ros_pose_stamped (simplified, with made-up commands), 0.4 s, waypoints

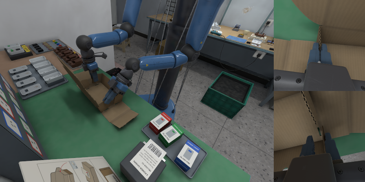R 497 -114 60, -7 0 -100, -1 -100 0, 26. L 532 106 67, 72 0 -70, 0 -100 0, 6. Base. Camera 708 524 542, -49 -55 -67, -78 63 6
right_pose: {position: {x: 0.4968, y: -0.1139, z: 0.0599}, orientation: {x: 0.999, y: -0.003, z: -0.033, w: 0.000}}
right_gripper: {position: 0.0263}
left_pose: {position: {x: 0.5324, y: 0.1056, z: 0.0672}, orientation: {x: -0.921, y: 0.000, z: -0.390, w: 0.001}}
left_gripper: {position: 0.0058}
base: {forward: 0.0000, left: 0.0000, turn_left: 0.000}

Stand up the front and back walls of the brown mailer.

right_pose: {position: {x: 0.4983, y: -0.1149, z: 0.0689}, orientation: {x: 1.000, y: -0.005, z: -0.026, w: 0.001}}
right_gripper: {position: 0.0701}
left_pose: {position: {x: 0.5316, y: 0.1039, z: 0.0581}, orientation: {x: -0.930, y: 0.006, z: -0.367, w: -0.004}}
left_gripper: {position: 0.0063}
base: {forward: -0.0006, left: 0.0008, turn_left: 0.000}
